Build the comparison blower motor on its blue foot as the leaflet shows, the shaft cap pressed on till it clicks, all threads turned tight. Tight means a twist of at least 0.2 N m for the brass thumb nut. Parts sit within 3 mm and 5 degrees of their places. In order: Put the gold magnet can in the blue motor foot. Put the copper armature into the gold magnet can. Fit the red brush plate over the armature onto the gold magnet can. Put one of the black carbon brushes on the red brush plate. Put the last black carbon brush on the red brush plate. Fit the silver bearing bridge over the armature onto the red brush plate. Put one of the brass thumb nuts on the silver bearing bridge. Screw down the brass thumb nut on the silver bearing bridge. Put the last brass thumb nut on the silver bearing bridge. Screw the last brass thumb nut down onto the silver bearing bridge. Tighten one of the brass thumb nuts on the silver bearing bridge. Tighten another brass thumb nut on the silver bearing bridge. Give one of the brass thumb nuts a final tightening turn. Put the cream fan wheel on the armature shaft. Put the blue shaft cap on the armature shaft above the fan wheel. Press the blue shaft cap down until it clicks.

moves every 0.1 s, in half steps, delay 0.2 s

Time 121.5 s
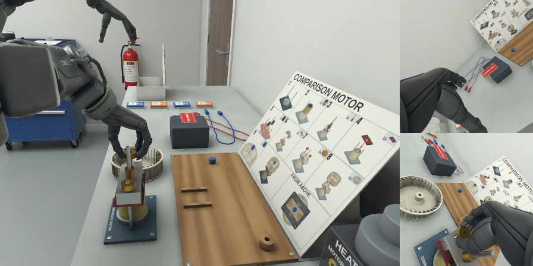C523 R468570382501600499582500557019t513523604i518555605m503555605r490549602l477551591e456514294 L437525489500600500401500484081t513510603i518411604m503410605r489410602l476412586e341499492

hold
hold
R499506497
R499512497499500497500
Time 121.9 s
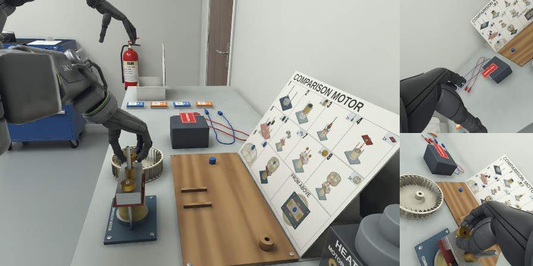C523 R468571382501600499582500557019t512523604i518555605m504555605r490549602l477551591e456515294 L437525489500600500401500484081t513510603i518411604m503410605r489410602l476412586e341499492

R499514497
R499512497
hold
R497504497
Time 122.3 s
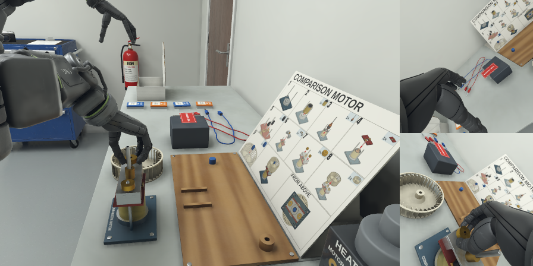C523 R468573382501600499582499557019t512523604i518555605m504555605r490549602l477551591e457516294 L437525489500600500401500484081t513510603i518411604m503410605r489410602l476412586e341499492

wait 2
Rt501508498i499494499m500497499
Rt500503500i500498500m500499500
Rt500499500i500501500m500501500r500501500
R499500497t500499500m500501500r500502500l500502500
Rt500498500i500502500m500502500r500503500l500503500
Rt500497500i500502500m500502500r500503500l500504500
Rt500496500i500504500m500504500r500504500l500504500
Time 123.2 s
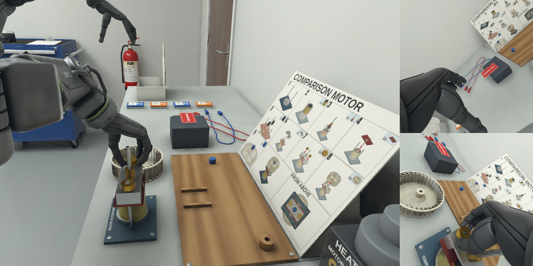C523 R468574382502600499582499557022t512522604i518556606m503556605r490550602l477551591e457517294 L437525489500600500401500484081t513510603i518411604m503410605r489410602l476412586e341499492

Rr500504500l500504500
Rr500508500l500508500
Rt501499500r500507500
hold
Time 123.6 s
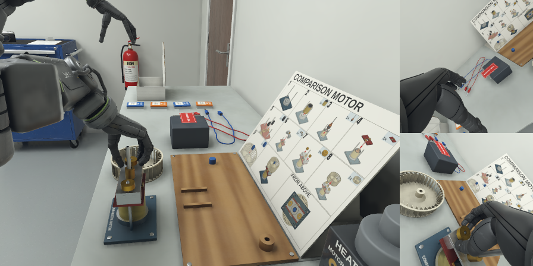C523 R468574382502600499582499557029t512518604i518560606m503560605r490555602l477556591e457517294 L437525489500600500401500484081t513510603i518411604m503410605r489410602l476412586e341499492

hold
hold
R474498508501500503500
R453496516503500503500e506484527
